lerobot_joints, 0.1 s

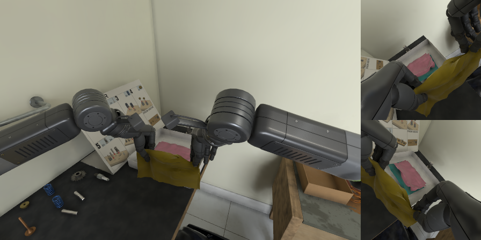R joints 102 20 -75 102 65 -86 71, 515 30 182, -3 13 -99, 98 20 0, 0, tips 18 41 123, 23 54 127, 7 51 125, -13 47 121, -28 49 109. L joints 99 53 -73 107 80 -72 38, 534 172 167, -4 -13 -99, -94 35 0, 0, tips 13 -38 125, 20 -50 125, 2 -47 125, -12 -47 122, -28 -60 108. Torso joints 193. Base. Head 8 20. Camera 165 15 503, 87 14 -48, 15 -99 -2
{"right_j1.pos": 102.5, "right_j2.pos": 20.3, "right_j3.pos": -74.7, "right_j4.pos": 102.5, "right_j5.pos": 64.5, "right_j6.pos": -86.3, "right_j7.pos": 71.5, "right_grip.pos": 0, "right_thumb_x.pos": 17.9, "right_thumb_y.pos": 40.6, "right_thumb_z.pos": 122.5, "right_index_x.pos": 22.8, "right_index_y.pos": 53.7, "right_index_z.pos": 126.7, "right_middle_x.pos": 7.4, "right_middle_y.pos": 51.3, "right_middle_z.pos": 125.5, "right_ring_x.pos": -12.9, "right_ring_y.pos": 47.1, "right_ring_z.pos": 121.5, "right_little_x.pos": -27.7, "right_little_y.pos": 48.9, "right_little_z.pos": 109.0, "left_j1.pos": 99.0, "left_j2.pos": 52.9, "left_j3.pos": -73.1, "left_j4.pos": 107.4, "left_j5.pos": 79.8, "left_j6.pos": -71.7, "left_j7.pos": 37.9, "left_grip.pos": 0, "left_thumb_x.pos": 13.5, "left_thumb_y.pos": -38.5, "left_thumb_z.pos": 124.5, "left_index_x.pos": 19.6, "left_index_y.pos": -49.7, "left_index_z.pos": 125.3, "left_middle_x.pos": 2.2, "left_middle_y.pos": -47.3, "left_middle_z.pos": 125.1, "left_ring_x.pos": -12.4, "left_ring_y.pos": -46.8, "left_ring_z.pos": 121.8, "left_little_x.pos": -28.1, "left_little_y.pos": -59.6, "left_little_z.pos": 108.5, "t1.pos": 192.7, "forward.pos": 0.0, "left.pos": 0.0, "turn_left.pos": 0.0, "pan.pos": 8.5, "tilt.pos": 20.1}

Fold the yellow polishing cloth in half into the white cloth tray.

{"right_j1.pos": 102.5, "right_j2.pos": 20.4, "right_j3.pos": -74.7, "right_j4.pos": 102.5, "right_j5.pos": 64.5, "right_j6.pos": -86.3, "right_j7.pos": 71.5, "right_grip.pos": 0, "right_thumb_x.pos": 21.9, "right_thumb_y.pos": 78.6, "right_thumb_z.pos": 99.1, "right_index_x.pos": 17.4, "right_index_y.pos": 21.9, "right_index_z.pos": 110.1, "right_middle_x.pos": 4.6, "right_middle_y.pos": 39.1, "right_middle_z.pos": 118.7, "right_ring_x.pos": -12.9, "right_ring_y.pos": 47.1, "right_ring_z.pos": 121.5, "right_little_x.pos": -27.6, "right_little_y.pos": 48.8, "right_little_z.pos": 108.9, "left_j1.pos": 99.0, "left_j2.pos": 53.0, "left_j3.pos": -73.1, "left_j4.pos": 107.4, "left_j5.pos": 79.8, "left_j6.pos": -71.6, "left_j7.pos": 37.9, "left_grip.pos": 1, "left_thumb_x.pos": 18.3, "left_thumb_y.pos": -67.9, "left_thumb_z.pos": 111.1, "left_index_x.pos": 19.5, "left_index_y.pos": -33.0, "left_index_z.pos": 118.4, "left_middle_x.pos": 4.6, "left_middle_y.pos": -39.1, "left_middle_z.pos": 120.5, "left_ring_x.pos": -12.4, "left_ring_y.pos": -47.0, "left_ring_z.pos": 121.9, "left_little_x.pos": -27.6, "left_little_y.pos": -60.3, "left_little_z.pos": 108.9, "t1.pos": 192.7, "forward.pos": 0.9, "left.pos": 0.5, "turn_left.pos": -0.3, "pan.pos": 8.5, "tilt.pos": 20.1}
